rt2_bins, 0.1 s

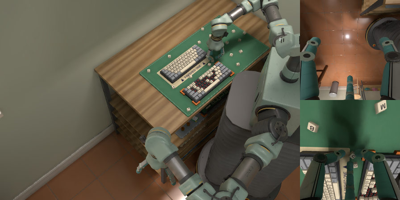R 349 -374 36, 0 0 -100, -55 84 0, 27, tips 0 -21 146, 19 11 146, -19 11 147. L 402 433 245, 0 0 -100, 0 -100 0, 142, tips 0 82 147, 71 -41 147, -71 -41 147. Base. Camera 257 825 1386, 21 -50 -84, -94 -34 -4

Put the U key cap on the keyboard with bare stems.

0 128 128 125 128 128 128 204 128 128 128 128 128 128 128 128 128 128 128 128 128 128 128 0 128 128 128 128 128 128 128 128 128 128 128 128
